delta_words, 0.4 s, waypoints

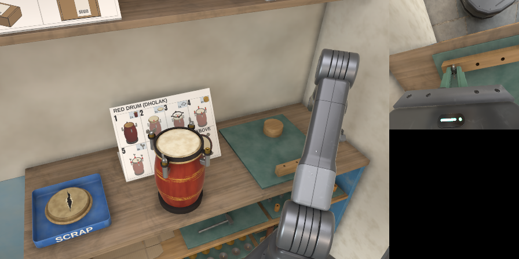R 532 900 1003, 1 100 0, -97 0 -24, 12. Base. Camera 967, 0 62 79, 100 0 0

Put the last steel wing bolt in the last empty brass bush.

R left 6 up 46 near 3 cw 1 close 12 B500500500
